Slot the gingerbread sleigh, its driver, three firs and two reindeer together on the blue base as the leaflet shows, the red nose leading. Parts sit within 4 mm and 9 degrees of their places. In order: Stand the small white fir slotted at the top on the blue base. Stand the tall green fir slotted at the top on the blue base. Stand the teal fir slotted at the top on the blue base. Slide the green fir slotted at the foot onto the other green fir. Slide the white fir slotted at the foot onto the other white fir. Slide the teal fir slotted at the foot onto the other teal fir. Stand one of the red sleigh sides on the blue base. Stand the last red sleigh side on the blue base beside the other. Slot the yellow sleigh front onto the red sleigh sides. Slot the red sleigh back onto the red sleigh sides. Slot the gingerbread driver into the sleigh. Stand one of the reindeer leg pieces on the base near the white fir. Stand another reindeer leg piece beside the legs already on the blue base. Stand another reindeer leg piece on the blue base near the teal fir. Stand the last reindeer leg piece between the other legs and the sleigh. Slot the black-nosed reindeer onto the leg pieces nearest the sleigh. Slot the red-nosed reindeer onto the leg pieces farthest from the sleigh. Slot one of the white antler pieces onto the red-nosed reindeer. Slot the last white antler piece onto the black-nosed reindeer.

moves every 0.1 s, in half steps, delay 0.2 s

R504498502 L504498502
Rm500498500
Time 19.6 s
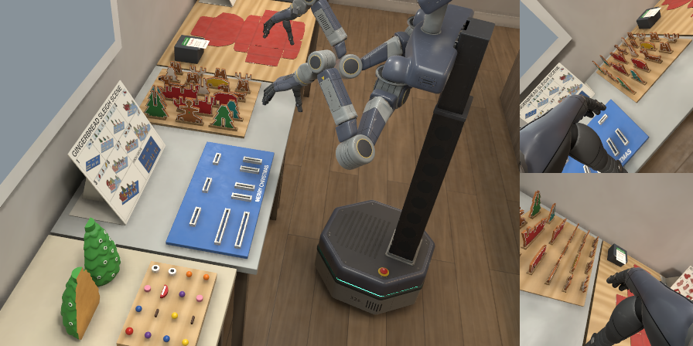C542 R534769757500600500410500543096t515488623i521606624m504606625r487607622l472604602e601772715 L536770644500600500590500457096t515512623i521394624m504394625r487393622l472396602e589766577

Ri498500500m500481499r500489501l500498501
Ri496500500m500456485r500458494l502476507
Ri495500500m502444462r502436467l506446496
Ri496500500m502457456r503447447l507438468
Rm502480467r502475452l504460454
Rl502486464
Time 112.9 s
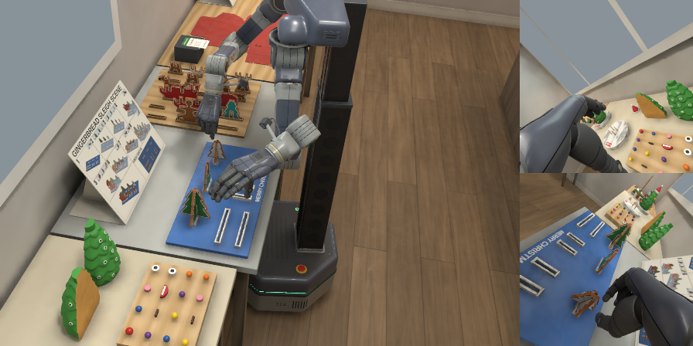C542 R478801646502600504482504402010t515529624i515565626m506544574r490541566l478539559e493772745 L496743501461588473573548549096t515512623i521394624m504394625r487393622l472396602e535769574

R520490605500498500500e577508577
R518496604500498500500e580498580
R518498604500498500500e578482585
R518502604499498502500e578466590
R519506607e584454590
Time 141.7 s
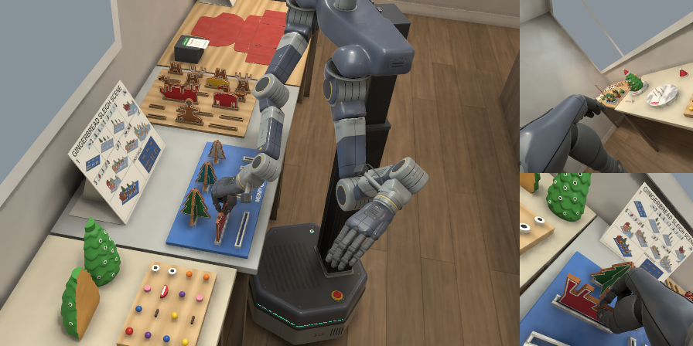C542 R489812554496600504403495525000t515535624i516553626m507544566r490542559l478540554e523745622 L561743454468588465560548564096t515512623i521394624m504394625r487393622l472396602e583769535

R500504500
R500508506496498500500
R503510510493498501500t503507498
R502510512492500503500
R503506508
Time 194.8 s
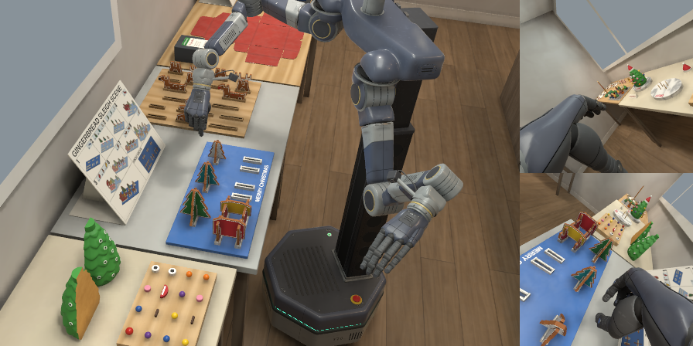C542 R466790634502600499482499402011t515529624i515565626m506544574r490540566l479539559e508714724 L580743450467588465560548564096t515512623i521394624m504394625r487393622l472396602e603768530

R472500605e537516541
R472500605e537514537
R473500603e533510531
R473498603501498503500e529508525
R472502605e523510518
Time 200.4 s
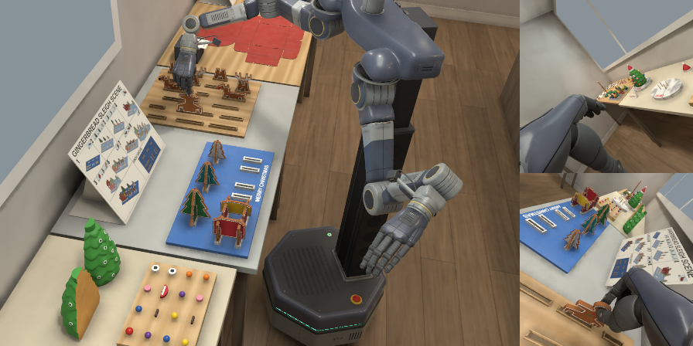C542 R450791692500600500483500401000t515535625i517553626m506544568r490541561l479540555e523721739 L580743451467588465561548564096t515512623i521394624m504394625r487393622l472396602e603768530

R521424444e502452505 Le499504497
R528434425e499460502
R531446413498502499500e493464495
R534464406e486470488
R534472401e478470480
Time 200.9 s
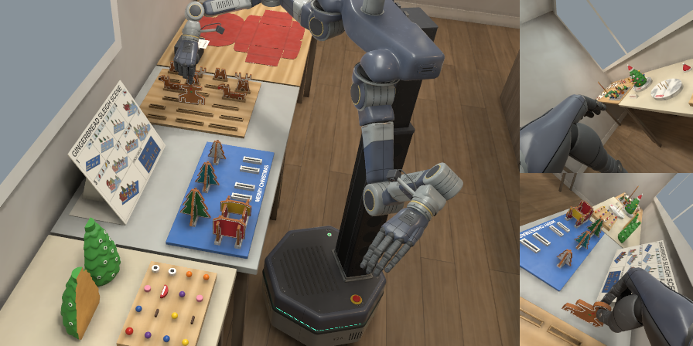C542 R456772676500600500482500402000t515535625i517553626m506544568r490541561l479540555e523710740 L580743450467588465560548564096t515512623i521394624m504394625r487393622l472396602e602768530

R534480400497500501500e475476477
R534484400e471474471
R537492398e467476465
R537496398498502499500e462478456
R536496400e460476449
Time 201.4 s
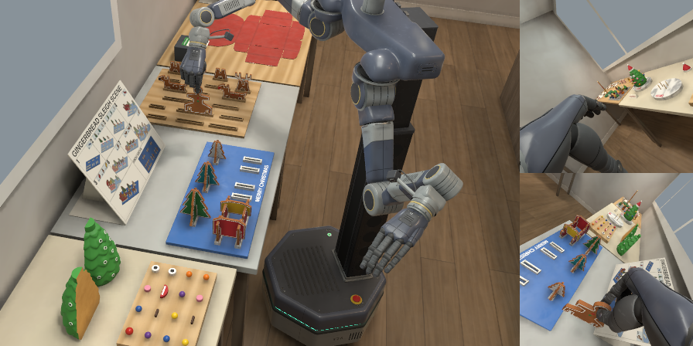C542 R465767648500600499482499402000t515535625i517553626m506544568r490541561l479540555e516702733 L580743450467588465560548564096t515512623i521394624m504394625r487393622l472396602e602769530

R536498400e459476442
R536498400497500501500e461472437
R536498400
R536498400497502501500
R536498400e468474414
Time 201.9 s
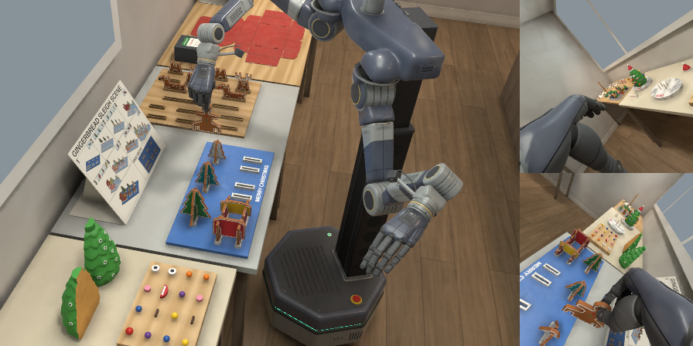C542 R473767622500600498481498402000t515535625i517553626m506544568r490541561l479540555e505695716 L580743450468588465560548564096t515512623i521394624m504394625r487393622l472396602e602769530

R536498400e473472407
R534498400e479476403
R536498400497502501500e484482401
R536500400e490486401
R535502402e498492400
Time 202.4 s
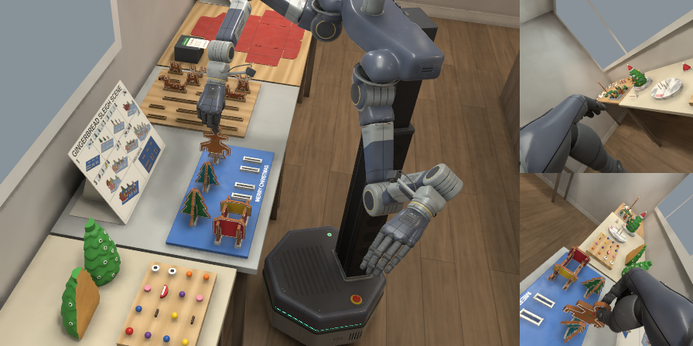C542 R482767594500600497480497402000t515535625i517553626m506544568r490541561l479540555e498688691 L580743450468588465560548564096t515512623i521394624m504394625r487393622l472396602e603769530

R535506402497500501500e502502399
R534510401e506512401
R535522404e510522401
R532534410497502501500e515530405
R529548423e517538416
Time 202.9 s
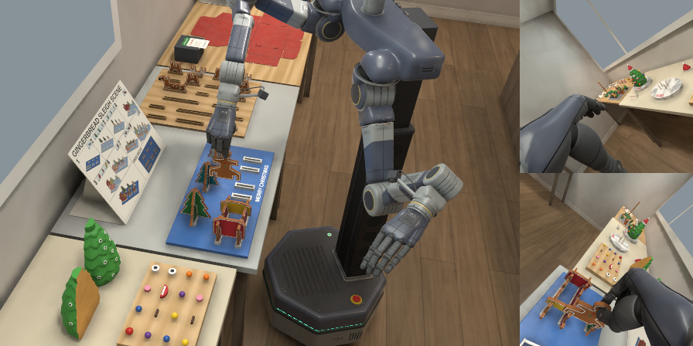C542 R492771563500600496480496402000t515535625i517553626m506544568r490541561l479540555e499690663 L580743450468588465560548564096t515512623i521394624m504394625r487393622l472396602e602769530

R523558444e515544431
R512554470
R504540491
R502520501
hold
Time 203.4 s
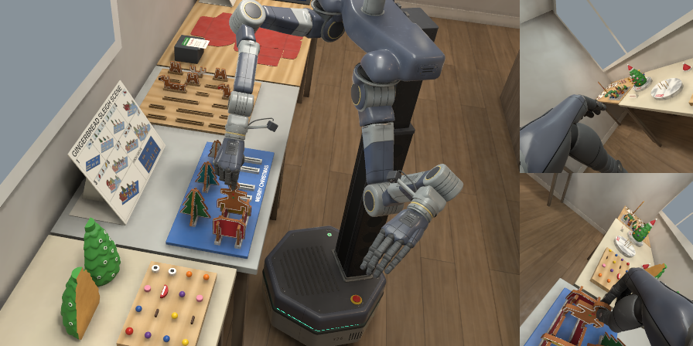C542 R497783550500600495479495402000t515535625i517553626m506544568r490541561l479540555e502699648 L580743450467588465560548564096t515512623i521394624m504394625r487393622l472396602e602769530

hold
hold
hold
hold
R500498504
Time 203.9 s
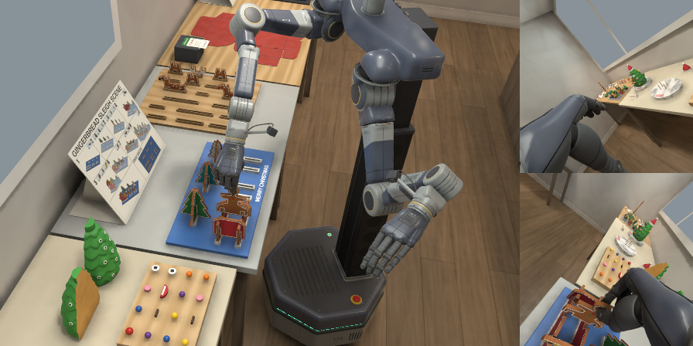C542 R497785549499600495479495402000t515535625i517553626m506544568r490541561l479540555e502700648 L580743450467588465560548564096t515512623i521394624m504394625r487393622l472396602e603769530

R502498505
R502498505
hold
hold
hold
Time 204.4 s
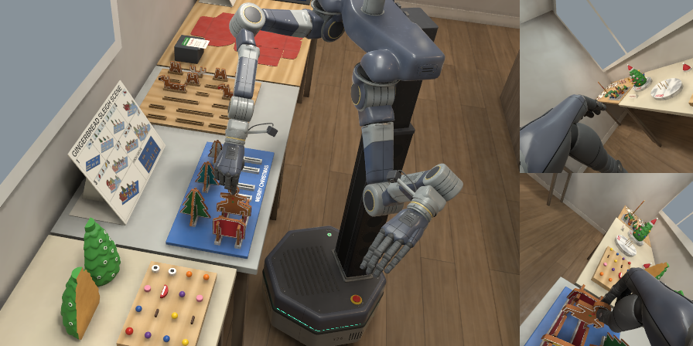C542 R497785550499600495479495402000t515535625i517553626m506544568r490541561l479540555e502699648 L580743450467588465560548564096t515512623i521394624m504394625r487393622l472396602e602769530

R504502502
R504506502
R501508503499502497500
R501510503
R501518503
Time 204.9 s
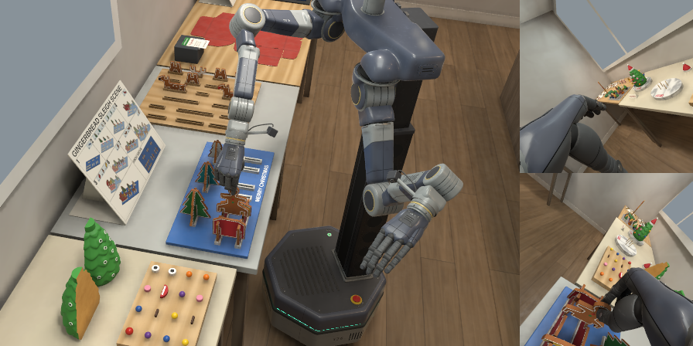C542 R497786550500600495479495402000t515535625i517553626m506544568r490541561l479540555e501701648 L580743450467588465560548564096t515512623i521394624m504394625r487393622l472396602e602769530

R504528502
R501532503
R501532503e505516487
R503532503e505516487
R501528503
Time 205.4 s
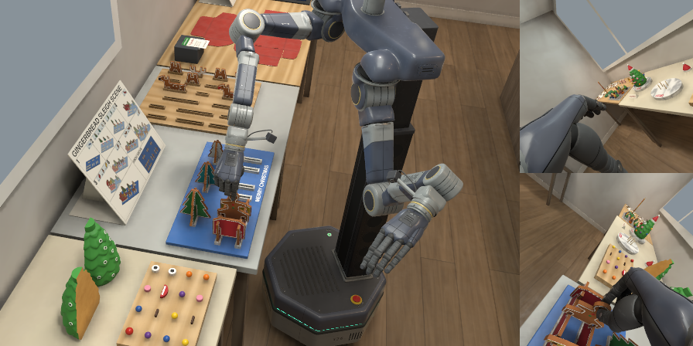C542 R497793550501600495478495403000t515535625i517553626m506544568r490541561l479540555e502705646 L580743450467588465560548564096t515512623i521394624m504394625r487393622l472396602e603769530

R501516503
R503504503
hold
hold
Rt501505499i500497499
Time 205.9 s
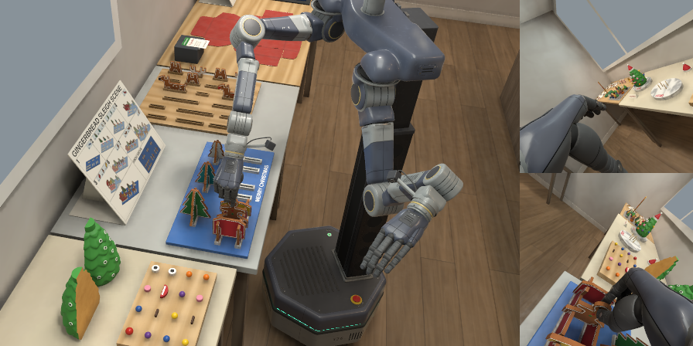C542 R497798550501600494478495403000t515536625i516553626m506544568r490541561l479540555e502708645 L580743450467588465560548564096t515512623i521394624m504394625r487393622l472396602e603769530

Rt500502500i500499500
Rt500499500i500501500
Rt500498500i500503500
Rt500497499i499504500
Rt500496499i499506500
Rt501491499i498519500m500500503r500500502l500500502
Rm500500504l500499502
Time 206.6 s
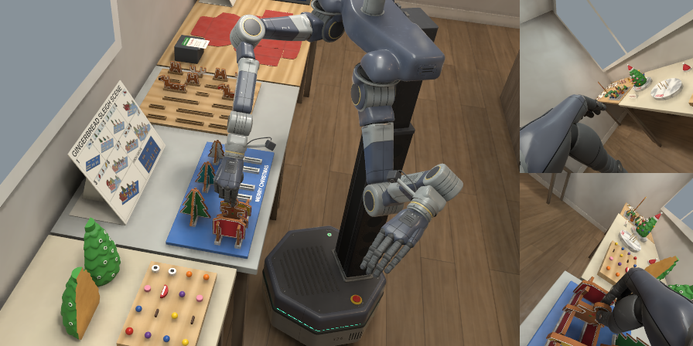C542 R497798550501600495478495403002t515532625i516553626m506544568r490541561l479540555e502708645 L580743450467588465560548564096t515512623i521394624m504394625r487393622l472396602e603769530

Rt501498500i499512499m500500505l500499503
Rt500503500i500500498m500500502r500500502
R501496503i500496499m500500502r500500502
R501482503r500500502l501500502
R501466507i500498500
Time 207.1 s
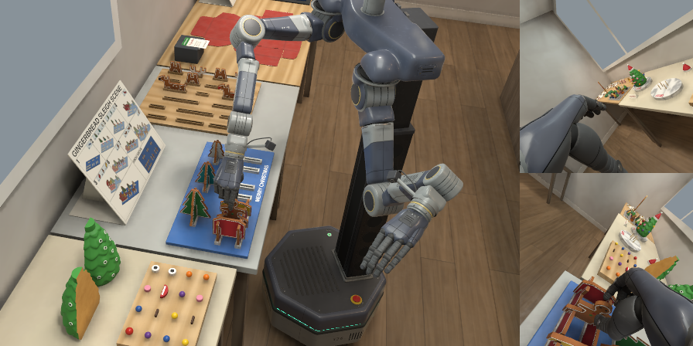C542 R497798550501600494478495403013t515527624i515568625m506544573r490541564l478539558e502708645 L580743450467588465560548564096t515512623i521394624m504394625r487393622l472396602e603769530

R498448525m500500501r500499501
R493440549502500501500e486448544
R488450577e483446562
R486468598e483452579
R484482608e484466586
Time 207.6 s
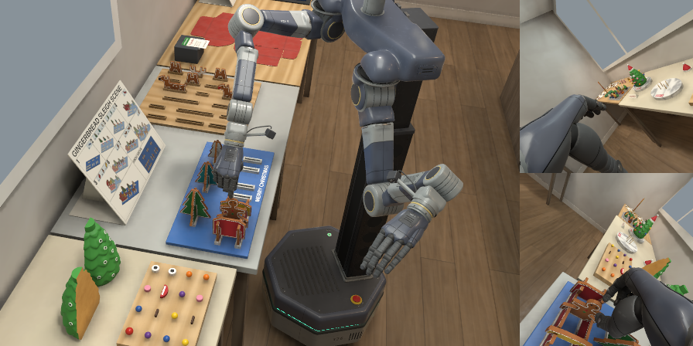C542 R495785559500600495478495403010t515529624i515565625m506543574r490540566l479539560e499696655 L580743450467588465560548564096t515512623i521394624m504394625r487393622l472396602e602768530

R484488608501498498500e489472591
R485494606e492484594
R485498606502498501500
R487500607
R489500608e507512606
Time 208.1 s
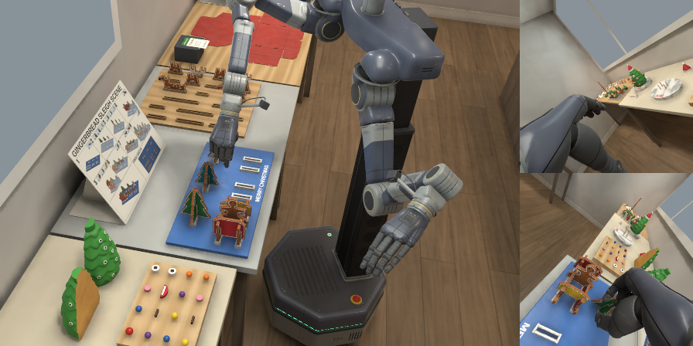C542 R491783585500600495479495402010t515529624i515565625m506543574r490540566l479539560e497688680 L580743450467588465560548564096t515512623i521394624m504394625r487393622l472396602e603769530

R489500608e514518609
R489500608e523526613
R491500608503498499500e532534612
R492500609e543538612
R493498607e554534606
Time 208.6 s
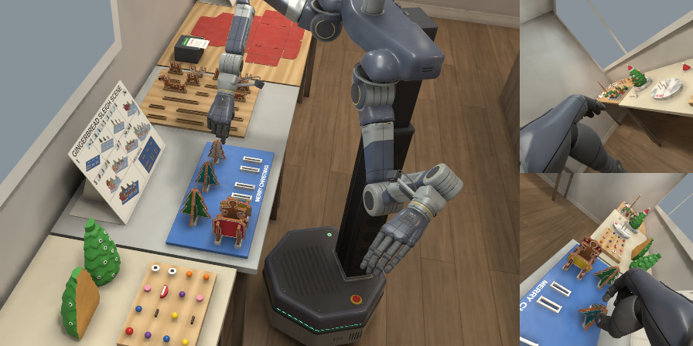C542 R487783614500600496479496402010t515529624i515565625m506543574r490540566l479539560e503693711 L580743450467588465560548564096t515512623i521394624m504394625r487393622l472396602e603769530

R495500608e563536599
R497500609e570536589
R497500609e578534584
R499500610502498501500e581532572
R501500608e580526558
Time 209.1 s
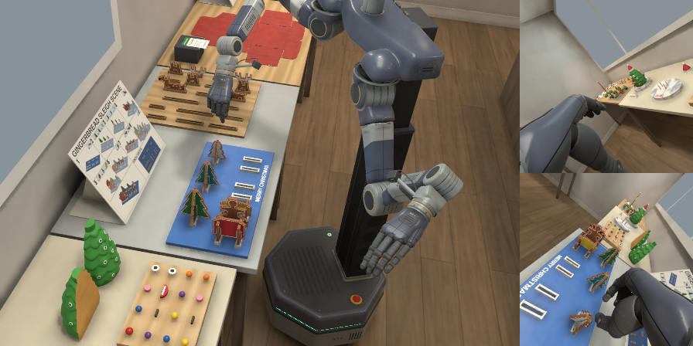C542 R485783643500600496480497402010t515529624i515565625m506543574r490540566l479539560e521702738 L580743450467588465560548564096t515512623i521394624m504394625r487393622l472396602e603769530

R501500608e581518550
R504500607e579518540
R506500608503498499500e573518532
R508500609e571514527
R510500608e567510521 Le501502498
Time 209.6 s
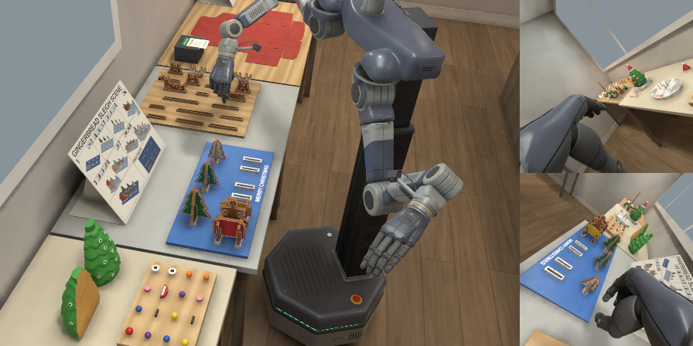C542 R486783673500600497481497402010t515529624i515565625m506543574r490540566l479539560e544709751 L580742450467588465560548564096t515512623i521394624m504394625r487393622l472396602e602768530

R512500609e563508515
R513500607e554508511
R515500606e546504508
R517506606503498499500e539504505
R517510606e533506503
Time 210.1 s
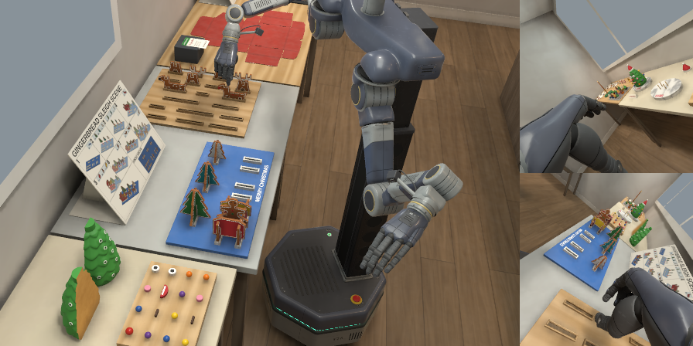C542 R489782702500600498482498402010t515529624i515565625m506543574r490540566l479539560e561711755 L580742450467588465560548564096t515512623i521394624m504394625r487393622l472396602e602768530

R518512604e525510502 Le500500500
R519518603e517514500
R520528601502500501500e511516500
R520538599e503518499
R520550590503498499500
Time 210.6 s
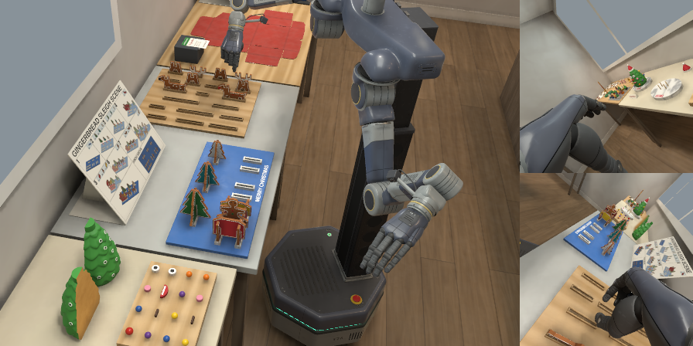C542 R493786731500600498482498402010t515529624i515565625m506543574r490540566l479539560e567715755 L580742451467588465560548564096t515512623i521394624m504394625r487393622l472396602e603769530

R517562580
R513574559
R509576541
R504562521e481530492
R503542508
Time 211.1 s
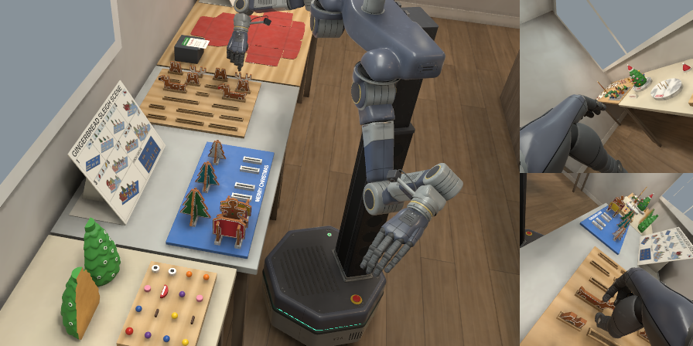C542 R498803752500600499483499401010t515529624i515565625m506543574r490540566l479539560e563726754 L580742451467588465560548564096t515512623i521394624m504394625r487393622l472396602e602768530

R502520501
R502504501502500501500
hold
hold
hold
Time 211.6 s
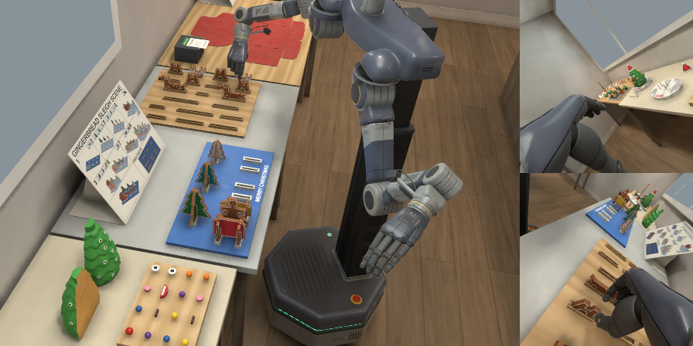C542 R498811754500600500483500401010t515529624i515565625m506543574r490540566l479539560e561729753 L580742451467588465561548564096t515512623i521394624m504394625r487393622l472396602e603769530

hold
R501500498
R502500496
hold
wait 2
R500516500
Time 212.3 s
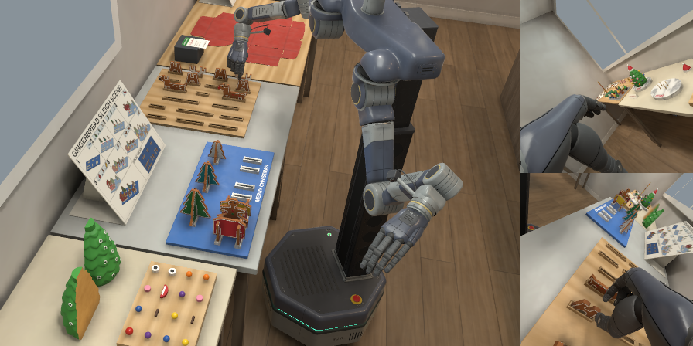C542 R498811754500600500483500401010t515529624i515565625m506543574r490540566l479539560e561729753 L580743451467588465560548564096t515512623i521394624m504394625r487393622l472396602e603769530

R500532500
R500538500
R502534501
R502520501
hold
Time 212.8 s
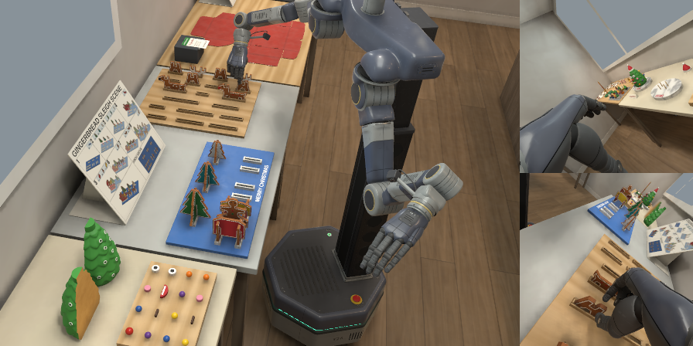C542 R498818753500600500483500401010t515529624i515565625m506543574r490540566l479539560e559734751 L580742451467588465560548564096t515512623i521394624m504394625r487393622l472396602e603769530

hold
Rt500503500i500497500
Rt499504500i500496500
Ri500496500
Rt500504500i501495500
Rt500504500i500495500
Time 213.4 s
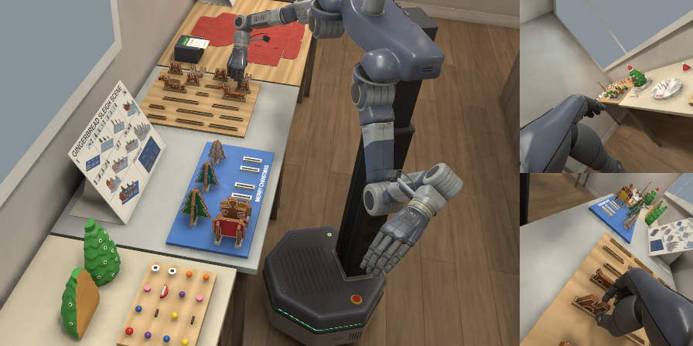C542 R498819754500600500483500401005t515532624i515562625m506543574r490540566l479539560e559734751 L580742451467588465560548564096t515512623i521394624m504394625r487393622l472396602e603769530

Rt500504500i500495500
Rt500504500i500495500
Rt500504500i501495500
Rt501500500i500498500
Rt501504498i501496498m500500499r500501499l500500499
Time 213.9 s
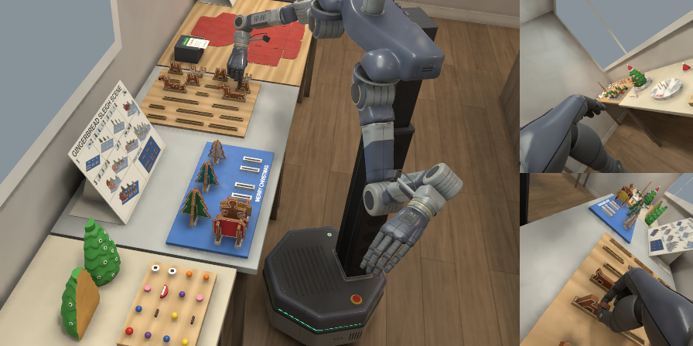C542 R498819754500600500483500401000t515536625i516556626m506543574r490540566l479539560e559734751 L580742451467588465560548564096t515512623i521394624m504394625r487393622l472396602e603769530

R502498501m500500497r500500497l500500497
R502490501t500507498i501495498
R502478501t500506499m500500497r500500497e504482506
R502462501m500500497r500501498l500501498e510472508
R503452499t500505499i501494499r500501498e513468510
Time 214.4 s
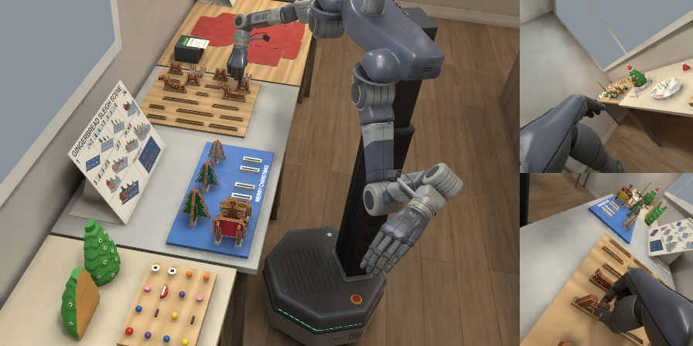C542 R498817754500600500483500401000t515537624i516556625m506544571r490540563l479539557e559732752 L580742451467588465560548564096t515512623i521394624m504394625r487393622l472396602e603769530

R503454499
R502462501
R502478501
hold
hold
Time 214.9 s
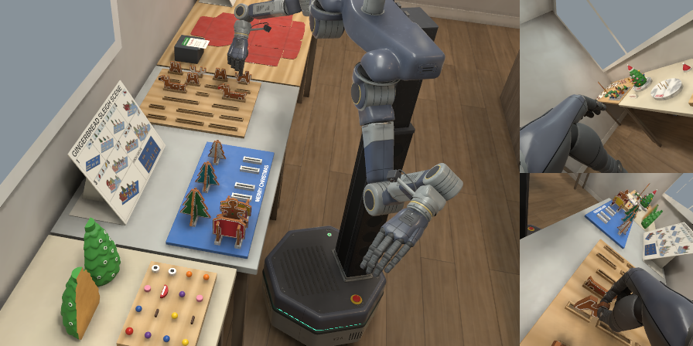C542 R498807754500600500483500401000t515537624i517555626m506544569r490541561l478540556e562726754 L580743451467588465560548564096t515512623i521394624m504394625r487393622l472396602e602769530

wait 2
R500484496
R499468487
R493458465
R488456439497502501500e517470505
R484464416
